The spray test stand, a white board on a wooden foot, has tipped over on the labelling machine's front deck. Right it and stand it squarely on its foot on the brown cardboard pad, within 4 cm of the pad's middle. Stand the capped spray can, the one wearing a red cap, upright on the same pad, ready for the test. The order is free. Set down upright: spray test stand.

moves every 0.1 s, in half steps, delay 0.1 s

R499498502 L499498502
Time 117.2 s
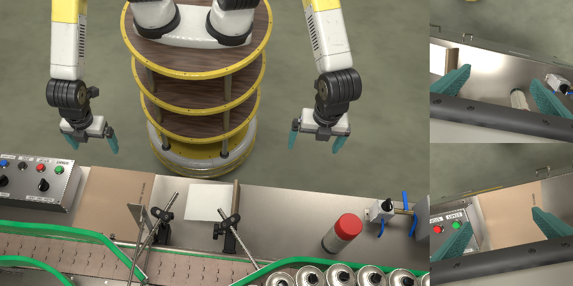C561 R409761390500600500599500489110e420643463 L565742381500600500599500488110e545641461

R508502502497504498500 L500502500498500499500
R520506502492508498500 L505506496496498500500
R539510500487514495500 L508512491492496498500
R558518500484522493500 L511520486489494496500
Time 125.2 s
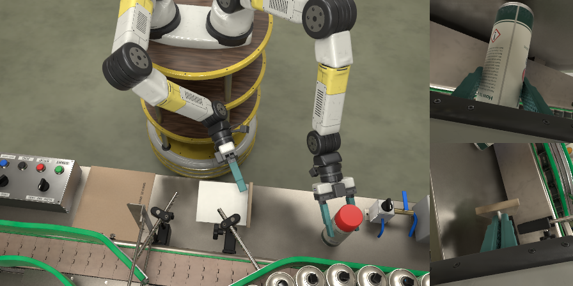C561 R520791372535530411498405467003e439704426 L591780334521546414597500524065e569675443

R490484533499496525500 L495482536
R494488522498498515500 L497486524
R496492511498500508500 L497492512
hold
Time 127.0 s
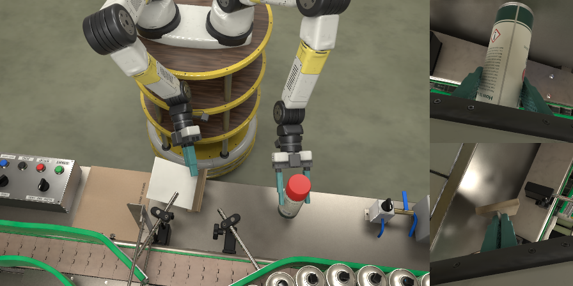C561 R475791382518545412562426475003e430678434 L551778354504547412600500504065e561664445

R401502513497496536500 L403496519500514500500
R402500512496496537500 L404496517500512500500
R402502512496496537500 L405496518500512500500
R401502511497496536500e492490505 L405498518500514500500
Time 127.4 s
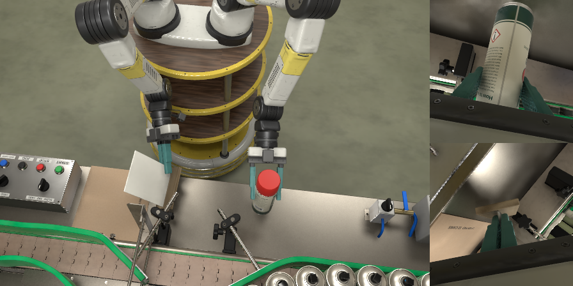C561 R453792385508547412581446479003e427675436 L530778357495547412600500494065e553663441

R401502511497496536500 L405498518500514500500
R406506502497494536500 L404498517500512500500
R408514490497496536500 L404496520500512500500
R414522472497496536500 L405496518500514500500
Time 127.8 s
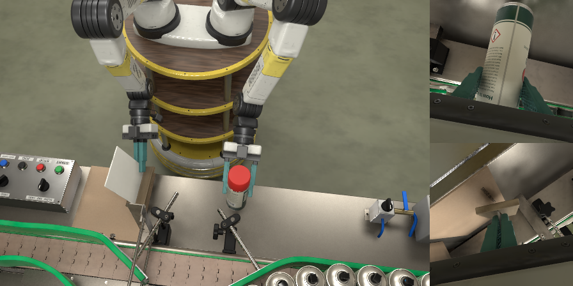C561 R432793385499546411594470483003e425675436 L509778361486547413599500485065e544664437

R421528460497496536500 L408498518500512500500e463510480
R435534450497496533500 L410498519500512500500
R448536446497496528500 L415496517499512502500
R470532461500498516500 L434496514499510502500
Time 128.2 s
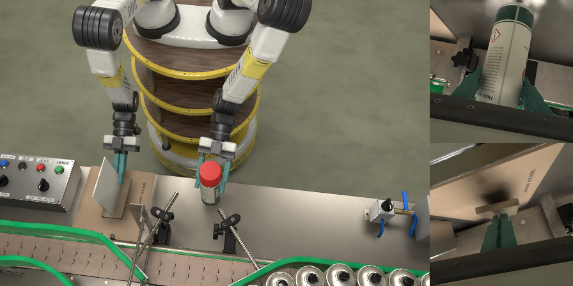C561 R416801376491543410599495487003e425685432 L489778365478547414597500475065e535665434

R490522482 L457498509500506500500
R500510496499502502500 L480498507
R503502499
hold
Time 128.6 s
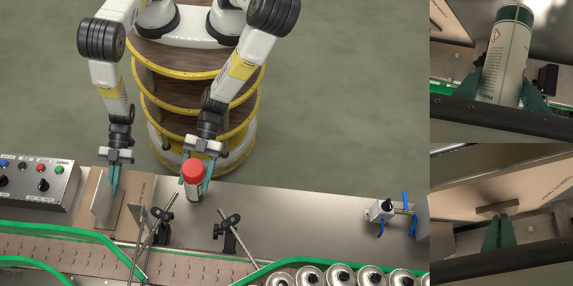C561 R413805371488543410599500487003e426688431 L480778366475547415596500472065e532665433

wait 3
L502496501
L503496502
hold
L501498503
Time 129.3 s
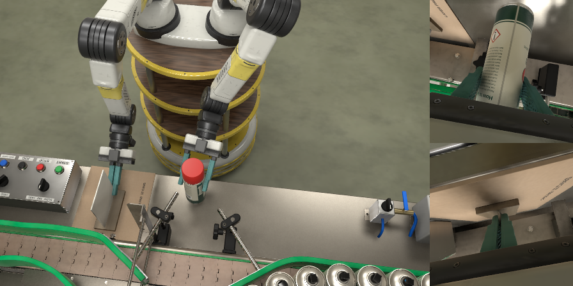C561 R413805371488543410599500487003e426688431 L481778366475547415596500472065e532665433

hold
hold
R499500502500500500530
hold
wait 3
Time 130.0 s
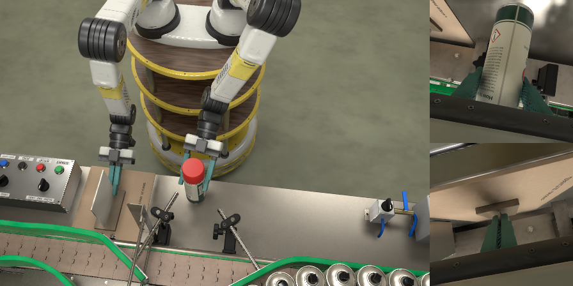C561 R413805371488543411599500487015e426688431 L481778366475547415596500472065e532665433

hold
hold
hold
R501494510 L491498504500502500500
R504486525 L472498509500506500500
